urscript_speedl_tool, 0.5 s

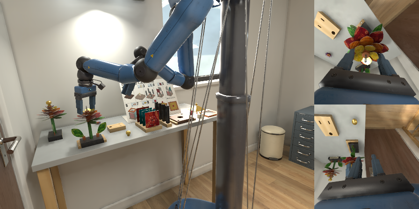R -166 140 893, -37 87 -33, 66 0 -75, 30. L -370 208 856, -15 99 8, -43 1 -90, 69. Base. Camera 393, -1 23 97, 100 6 0

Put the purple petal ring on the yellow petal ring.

speedl(in_tool([0.000, 0.000, 0.000, 0.00, 0.00, 0.00]), a=5) # right
rq_move(172) # right
speedl(in_tool([0.000, 0.000, 0.000, 0.00, 0.00, 0.00]), a=5) # left
rq_move(25) # left
set_base([0.000, 0.000, 0.000])
